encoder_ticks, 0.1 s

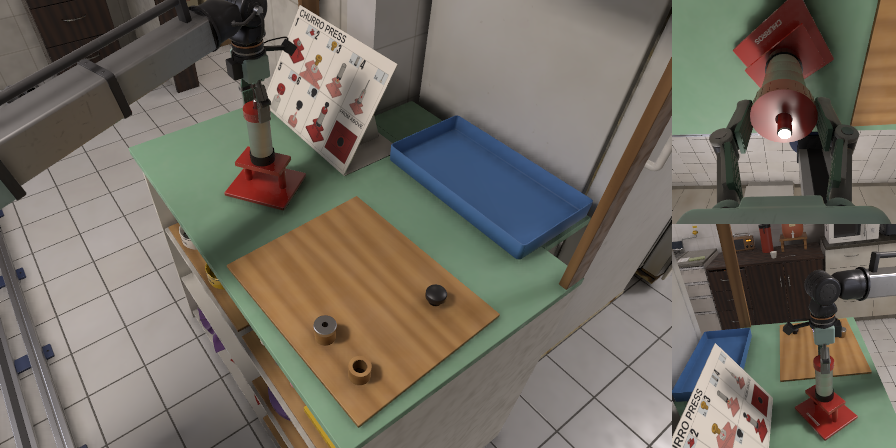R joints -16 97 180 183 0 -96 -164, 836 228 224, 1 0 -100, 1 -100 0, 58. Torso joints 664. Base. Camera 415 -660 833, 41 58 -71, 81 -58 0
1864,3149,180,183,2048,950,181,58,664,0,0,2048

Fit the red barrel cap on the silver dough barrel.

1864,3147,180,183,2048,952,181,44,664,0,0,2048
